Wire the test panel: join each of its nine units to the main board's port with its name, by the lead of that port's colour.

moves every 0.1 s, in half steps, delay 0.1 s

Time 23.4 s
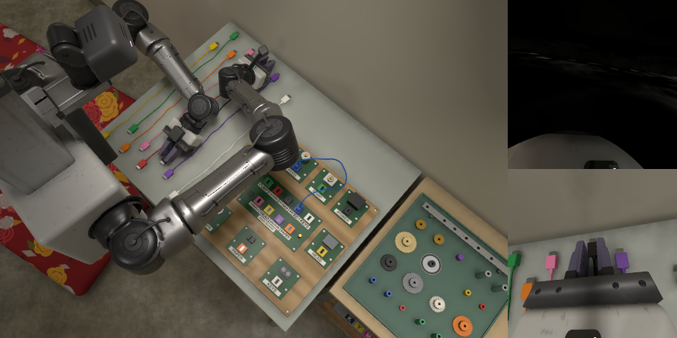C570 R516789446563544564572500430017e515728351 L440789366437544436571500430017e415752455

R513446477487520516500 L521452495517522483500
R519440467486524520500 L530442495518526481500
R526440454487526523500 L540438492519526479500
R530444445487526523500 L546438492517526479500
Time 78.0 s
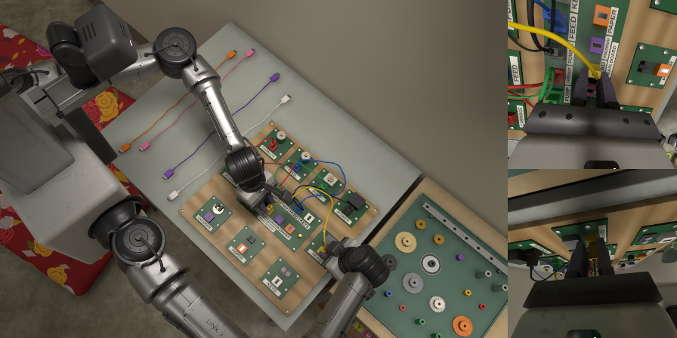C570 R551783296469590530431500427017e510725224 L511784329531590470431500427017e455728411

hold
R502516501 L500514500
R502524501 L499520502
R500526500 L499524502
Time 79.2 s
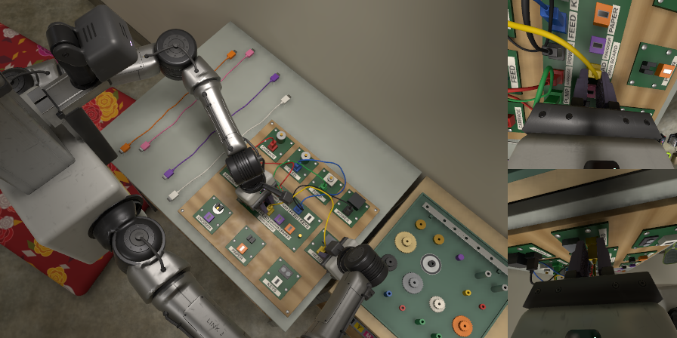C570 R551785296470591529431500428017e510725224 L512785329531590471431500427017e455729411

L499498502500500500500
R502498501502500501510 L499498502500500500510
R502498501502500501504 L499498502500500500508
hold
hold
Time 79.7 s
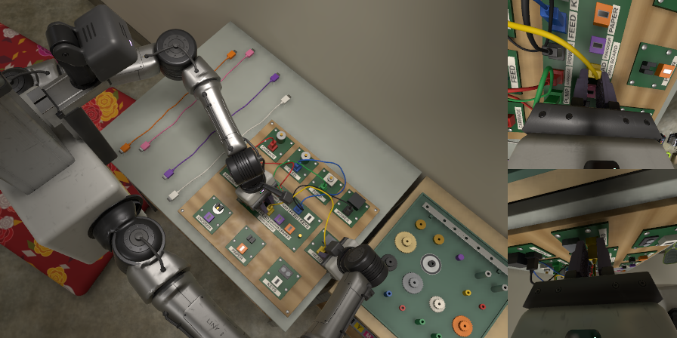C570 R551785296469591530431500428017e510725224 L512785329531590471431500427017e455729411

hold
hold
R498500499 L498498499
R501492496 L497490503
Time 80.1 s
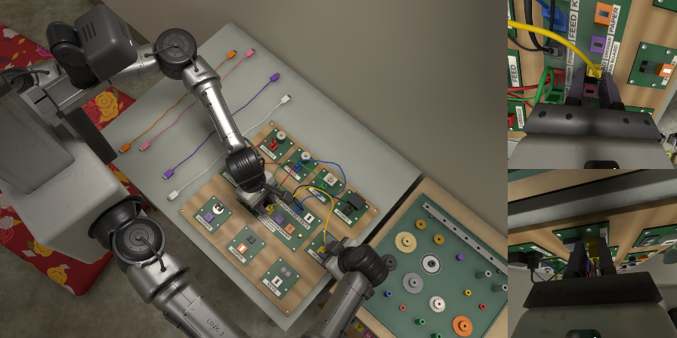C570 R551785296470591530431500428021e510725224 L511785329531590471431500427027e455729411

R507478494 L493478506
R513456488496496499500 L489456513501498503500e497464514
R518434488493492495500 L483436517504494506500
R513416501490484487500 L480416518509484510500
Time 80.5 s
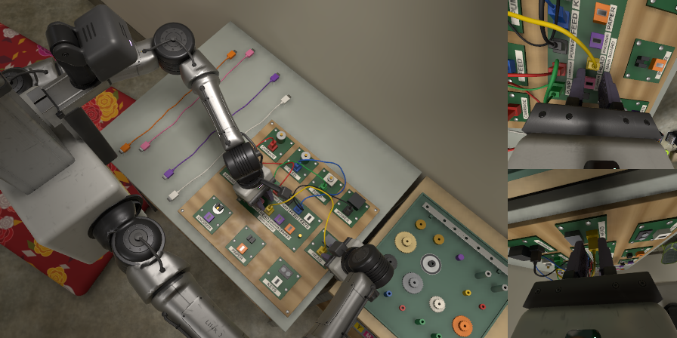C570 R553776294470592527433500426021e510724224 L509776331530591472433500426025e454722414

R503406519486476482500 L477404515513476516500
R494408543485472479500 L473406515515472521500
R487418561483472476504 L467418517517472524500
R479434580485472477500e545486554 L461434523514472525500e493442491
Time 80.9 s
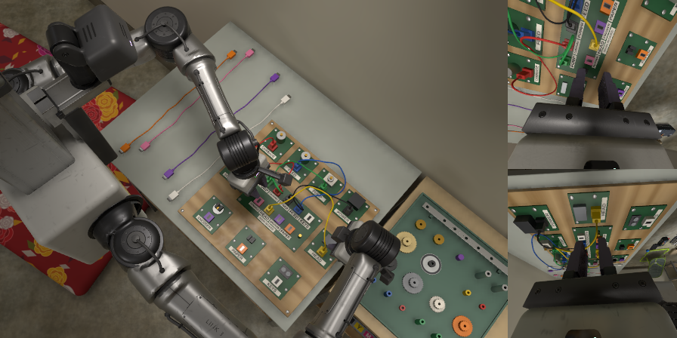C570 R553760299478597515445500417021e513724227 L504760334523596485445500416025e454711413

R474444593487472478500 L456446526514474525500e491450496
R476456600488474476500 L452462530512474524500e486458508
R474468606490476477500 L447474531510476523500
R473478608492476477500 L444484534508476523500
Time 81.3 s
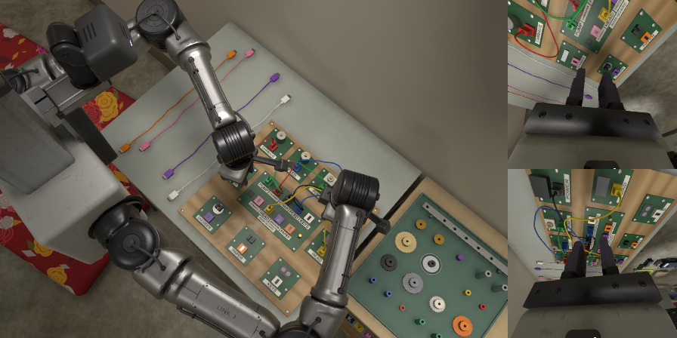C570 R548749318494600502462500408025e523721240 L495750339508600496462500407025e452701412

R473484612494476478500 L442492533508476523500
R473492612494476478500 L441500535506476524500
R475496613494476476500e534482606 L439506534505476526500
R475500613496476477500e527484607 L439512536505476526500
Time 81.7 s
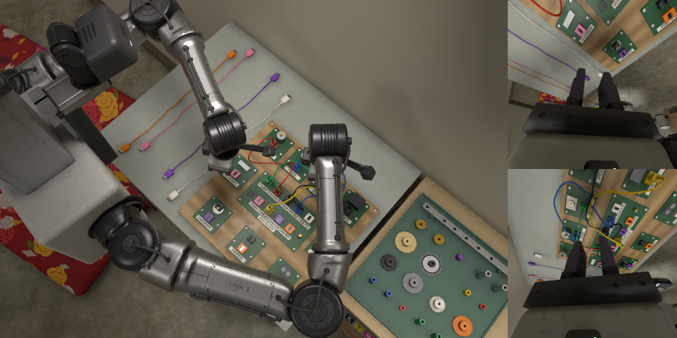C570 R543746341510599497478500402025e532718260 L483748346492600501478500402025e449698417

R474504615499476476500e520488607 L437516535503476525500
R473508612499476476500e514494606 L437520534503476525500
R473510612499476476500e507490608 L439522534501476526500
R473514612499476476500 L442524533501476526500
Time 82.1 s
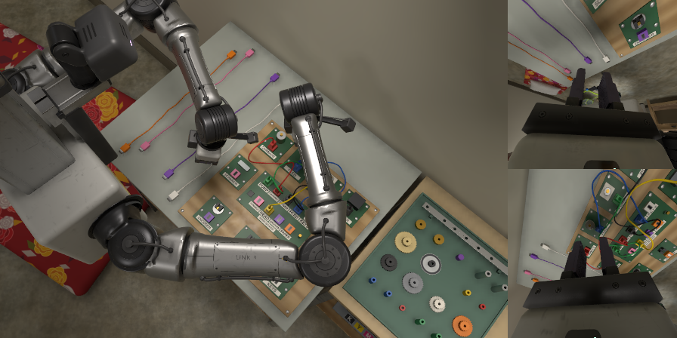C570 R537747367529596499497500400025e537715288 L469752354472596500498500400025e445701427

R471516613501474475500 L443526531499476525500
R467518612504474474500 L442526529498476527500
R465520611504474474500 L442528527496474526500
R466524609506474474500 L447528525496474526500e472526545
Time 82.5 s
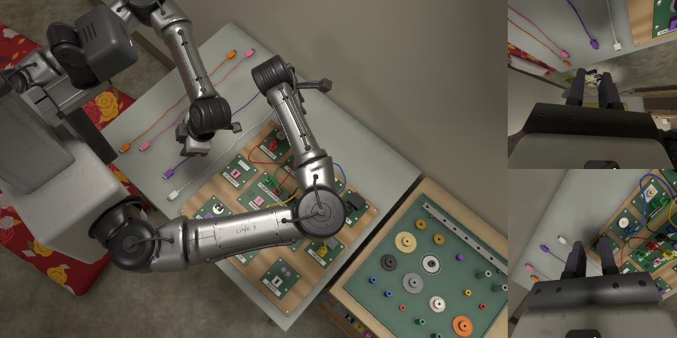C570 R531750387544590506513500401025e536715304 L458757360457590494513499401025e441705433

R463526610506474474500 L449530525496474526500
R460528607508474475500 L450528523494474526500
R458532606508474475500e465506589 L449528521492476525500
R457534605509474476500 L451528522491476524500
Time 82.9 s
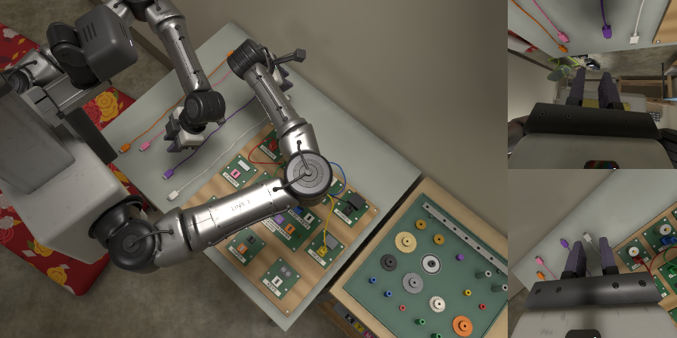C570 R524755409557580518530500405025e531716324 L448763365444581482531500405025e435711442

R457536605511474478500 L451528522489476523500
R455540603511476478500 L451530522489476523500
R454544600511476478500 L451530522489476522500
R455548598512476479500 L451532522488476521500
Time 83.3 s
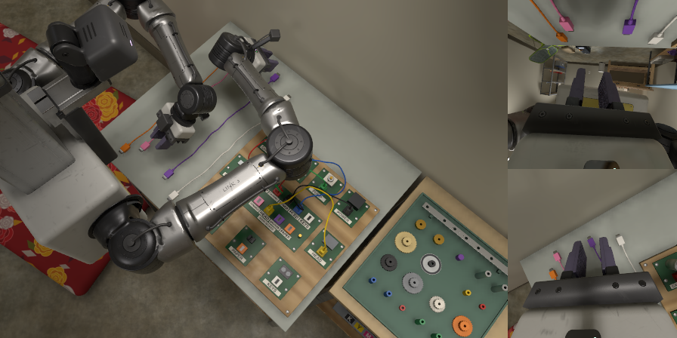C570 R515763431565568534547500412025e522719341 L438769369436569466547500412025e426721452

R456550597514476480500 L450534523488476521500
R458556591516474481500 L452540524485474522500
R461560583516472481500 L454542523483474521500
R471556562515476482500 L465540518484476519500
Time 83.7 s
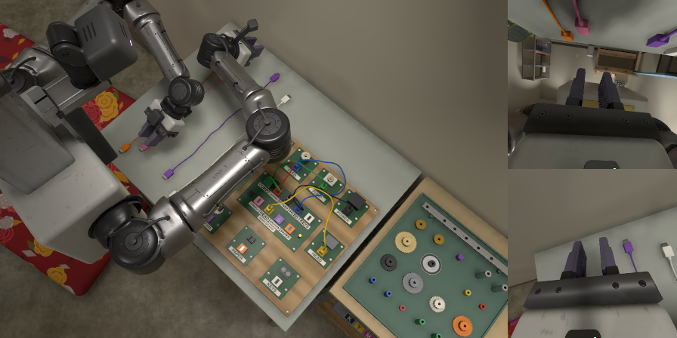C570 R506773450566555551561500421025e512727355 L428776374435555448562500422025e413731461

R480548540515480484500 L478534513487480516500
R493534519511484489500 L491524505492486510500
R500522506507490494500 L499516502493490506500
R502508501503496497500
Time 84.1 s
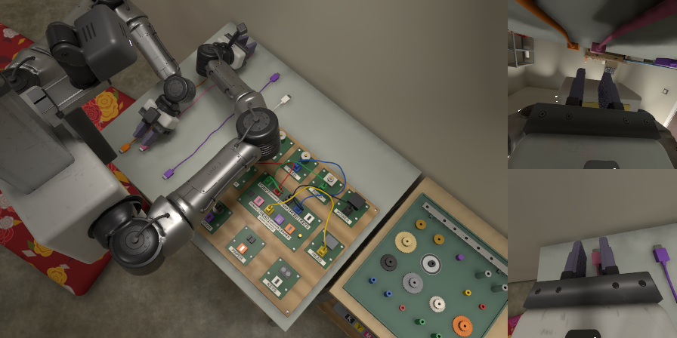C570 R502782458563543565572500430025e506735359 L423782376437543435572500431025e400741465

hold
R500500500
hold
hold
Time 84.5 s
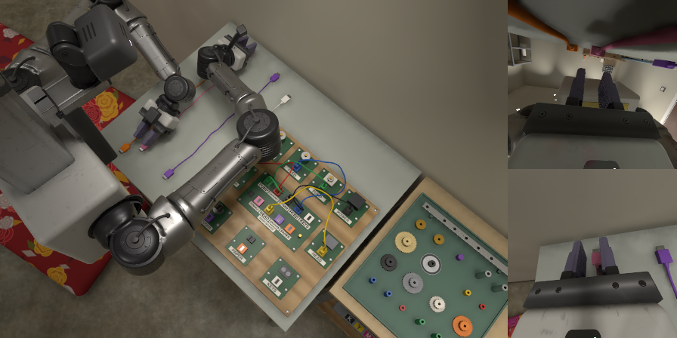C570 R502783458563542565572500431025e506736359 L423783376438542434573500431025e400741465

hold
R500510500 L500510500
R499520497 L500520500
R497528497 L500528500e503510497
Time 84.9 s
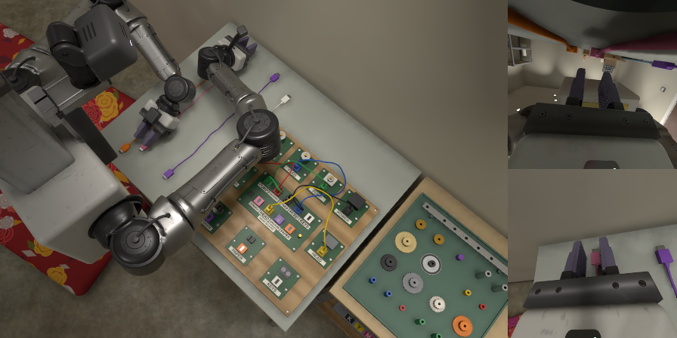C570 R502784458563542565572500431025e506736359 L424784376438542434573500431025e400742465

R499528497 L500528500e503508497
R500526500 L499524502
R500518500 L499518502
R498510499 L500512500
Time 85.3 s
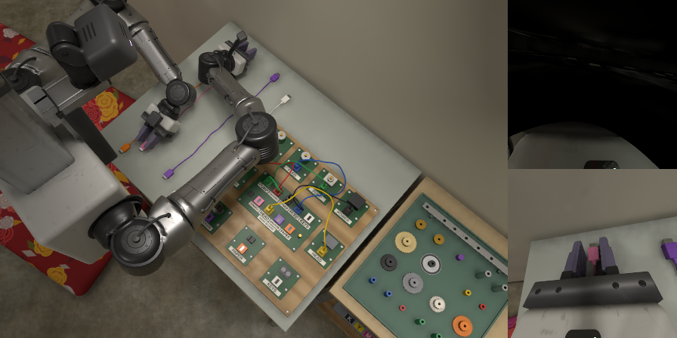C570 R502789458563542565572500431025e505740359 L423789376438542434573500431025e400744464

R500504500
L500500500
R500500500500500500475 L500500500500500500475
L500500500
hold
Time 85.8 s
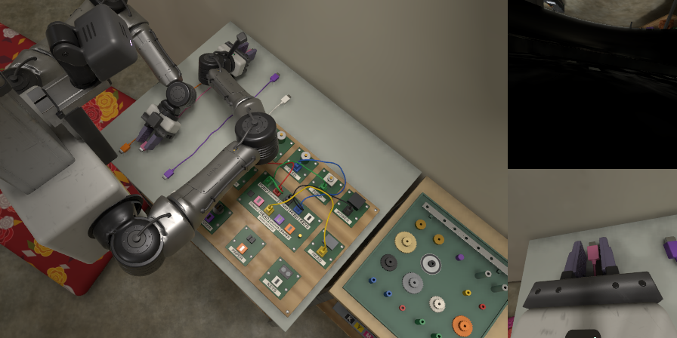C570 R501790458563542565572500431025e505740359 L423790376438542434573500431025e400745464

hold
hold
hold
hold
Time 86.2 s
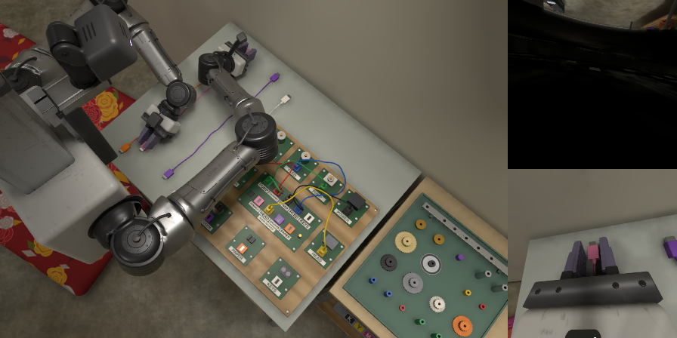C570 R501790458563542565572500431025e505740359 L423790376438542434573500431017e400745464

hold
hold
hold
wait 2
R500496500499502502500 L500494500503502499500
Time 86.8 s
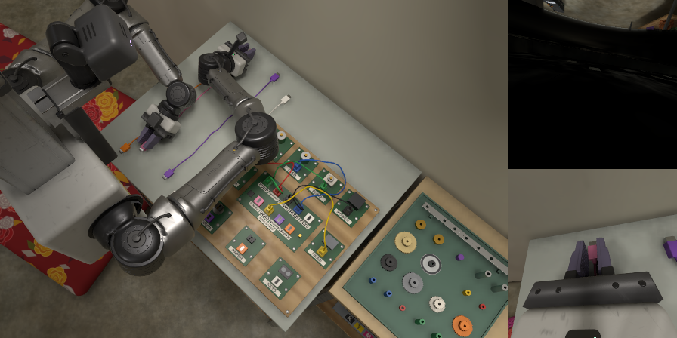C570 R501790458563542565572500431017e505740359 L423790376438542434573500431017e400745464

R501490498496506505500 L503488499506506496500
R501480496492512510500 L507476498510512491500
R501472492490518515500e496474509 L513466494513518488500
R502460484488522519500 L525454491517524485500
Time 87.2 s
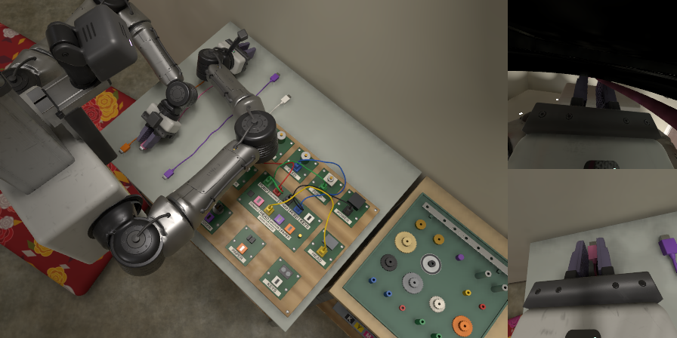C570 R502786457565549558566501425017e505738360 L425786376435550442567501426017e405739463

R503454475485526522500 L539448487518526481500
R505454465484528524500 L550446483517528479500
R505458461486528525500 L553448480518528477500
R506462457488526525500 L554450476516530476500
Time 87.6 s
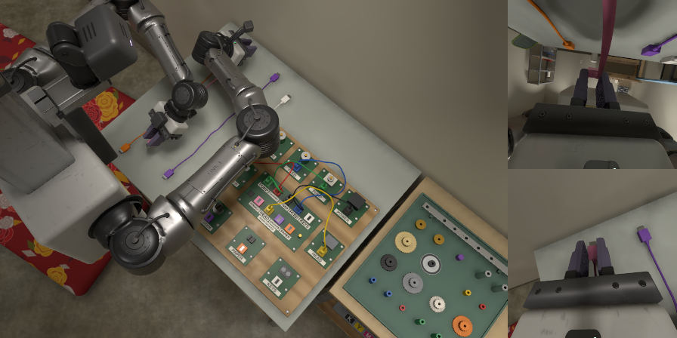C570 R502778452565563543553503415017e506733360 L432776373434563459554502416017e416730459

R507464455490526526500 L557452475516530476500e571432444
R507468454490528526500 L558456473514528475500
R510472452492528527500 L558458471512528475500
R510478452494526528500 L557462471512528475500
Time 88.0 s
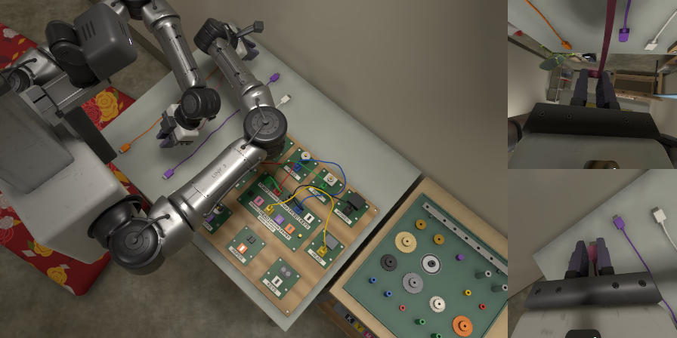C570 R503771442558577526535504406017e509728357 L444767368440578480536504407017e430717448

R512478449494526528500 L557462469510530474500
R510480448495526528500 L560464468508530473500
R510480448498526527500 L561464466506528472500
R510482448498526527500 L561466466506528472500
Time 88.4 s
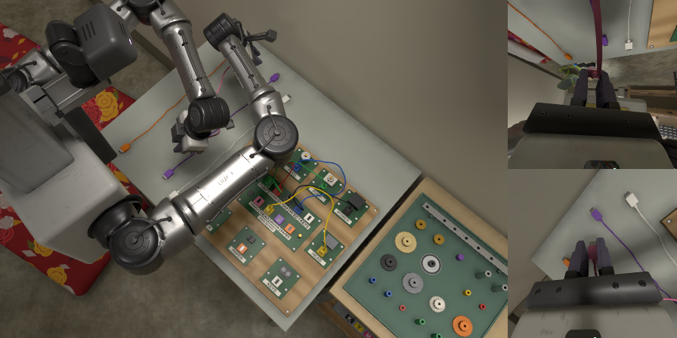C570 R505767432545588513516507402017e515728351 L456759362453588497516506402017e440707436

R509482445500526528500 L561468466505530472500
R509484445500526528500 L563470465503530471500
R509484443502524527500e534494451 L563474465503528471500e517468451
R507484445504524527500e536484446 L565478465501528470500e515470452
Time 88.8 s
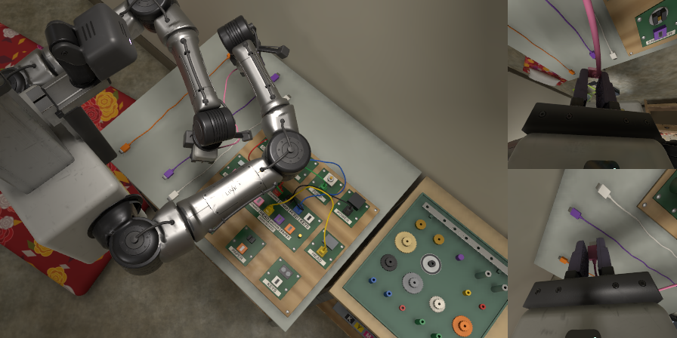C570 R507763419527596506495508400017e522729340 L471752353475596509495508400017e447699423

R507480443506526528500e534492440 L565482465500530472500
R506480442506526528500e531508437 L565486465498530473500
R506484442507524526500e529514436 L564494467496530473500
R506486442509524527500 L563506466494530472500
